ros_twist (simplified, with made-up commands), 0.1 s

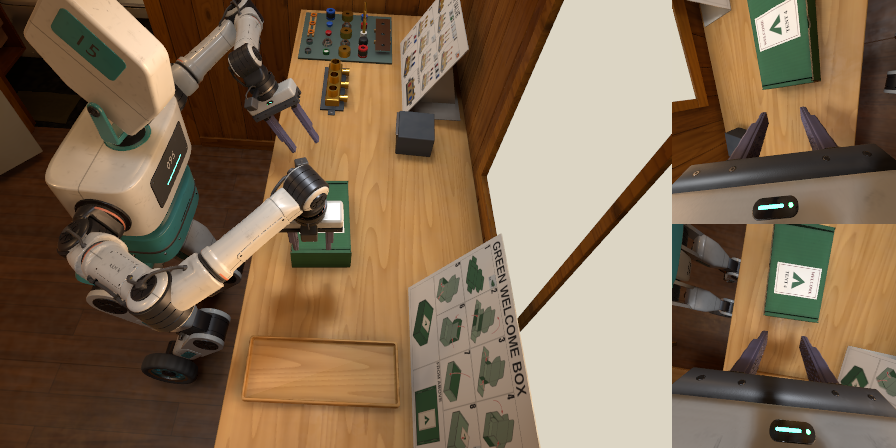R 504 -156 183, -1 21 -98, 99 12 2, 60. L 435 172 165, 51 -8 -86, -86 -12 -50, 60. Base. Camera 595 -702 1029, -4 58 -81, 99 11 2

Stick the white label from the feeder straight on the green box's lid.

right_twist: {linear: {x: 0.011, y: 0.101, z: -0.055}, angular: {x: -0.12, y: 0.02, z: 0.00}}
right_gripper: {position: 0.042}
left_twist: {linear: {x: 0.000, y: 0.000, z: 0.000}, angular: {x: 0.00, y: 0.00, z: 0.00}}
left_gripper: {position: 0.060}
cmd_vel: {linear: {x: 0.000, y: 0.000}, angular: {z: 0.00}}
